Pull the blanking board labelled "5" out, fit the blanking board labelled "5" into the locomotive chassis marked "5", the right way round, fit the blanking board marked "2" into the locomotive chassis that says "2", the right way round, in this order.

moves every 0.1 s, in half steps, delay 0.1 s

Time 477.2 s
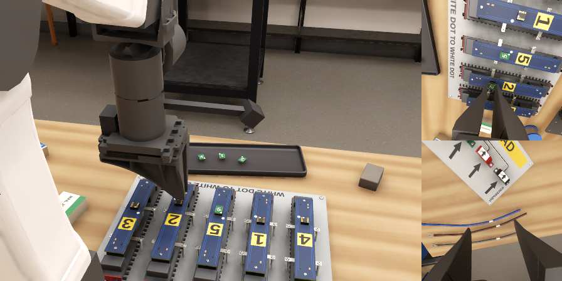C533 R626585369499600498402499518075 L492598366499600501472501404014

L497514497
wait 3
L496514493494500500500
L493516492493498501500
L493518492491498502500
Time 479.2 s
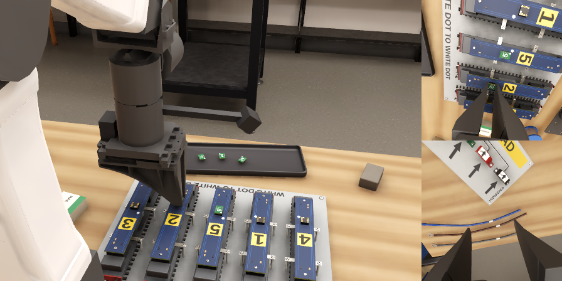C533 R626585369499600498402499518075 L491601366498600498472498404014

L447566443473502529500
L467542465483502520500
L485520486494502508500
L498498501501500502500
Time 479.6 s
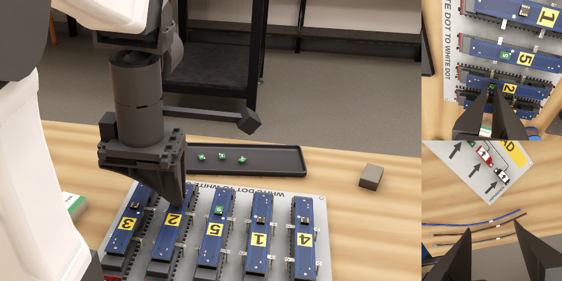C533 R626585369499600498402499518075 L491601366497600498472498404014

L506482510507500496500
L508478512
L508476512507500496500
hold
hold
L502488509504500499500
L500496506502500499510
L501498504
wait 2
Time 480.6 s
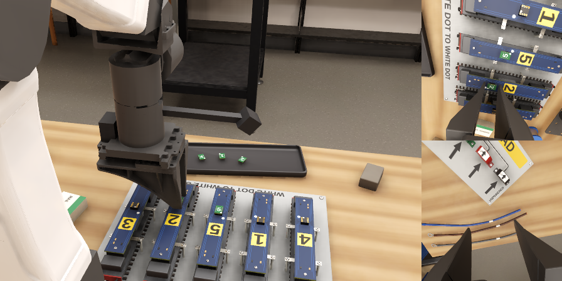C533 R626585369499600498402499518075 L491601366498600499472498404024

L500494503
L500478497500500500500
L498456491497500500514
L496426490
L496402493500500500518
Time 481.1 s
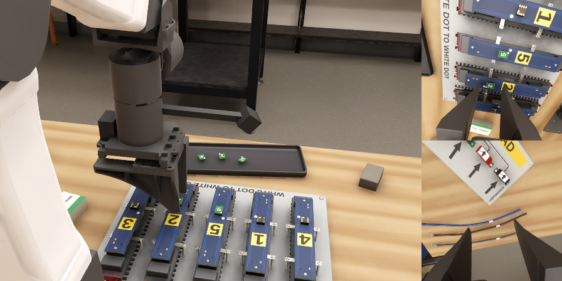C533 R626585369499600498402499518075 L491598365498600497473497404038

L498394494
L498402494502500499519
L498424494500500500500
L499446496500500500500
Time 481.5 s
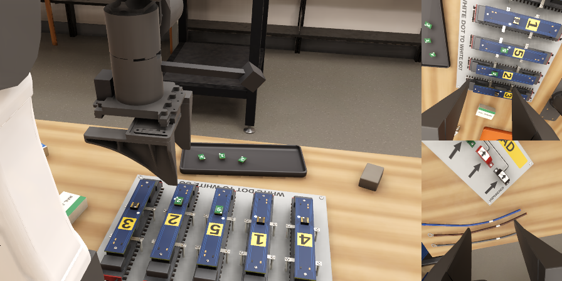C533 R626585369499600498402499518075 L491584367499600501473501404075

L498466494500500500500
L499478496
hold
hold
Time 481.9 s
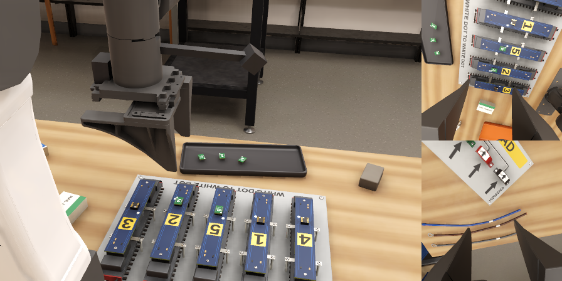C533 R626585369499600498402499518075 L491581367498600500473500404075

hold
hold
hold
hold
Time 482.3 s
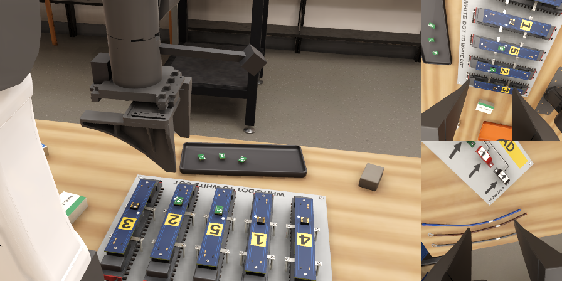C533 R626585369499600498402499518075 L491581366498600499473499404075

hold
hold
hold
hold
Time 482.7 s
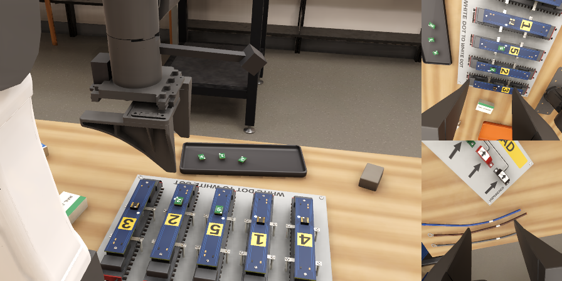C533 R626585369499600498402499518075 L491581366498600499473499404075

done
